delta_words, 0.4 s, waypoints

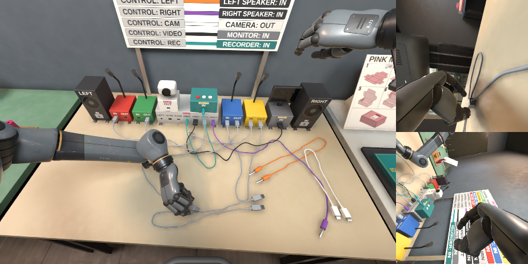R 268 207 427, 2 69 73, -93 -26 27, 11, tips 16 27 123, 25 65 125, 6 44 74, -13 41 67. L -27 570 185, 69 69 -22, 7 24 97, 13, tips 16 -26 124, 25 -67 124, 6 -44 75, -13 -40 66. Base. Head 0 50. Camera 600, 0 77 64, 100 0 0

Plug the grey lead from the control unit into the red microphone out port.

R right 0 close 1t500500500i500500500m500500500r500500499 L down 16 near 1 tipright 1 open 1t500500500i500500500m500500500r500500499 B500500500
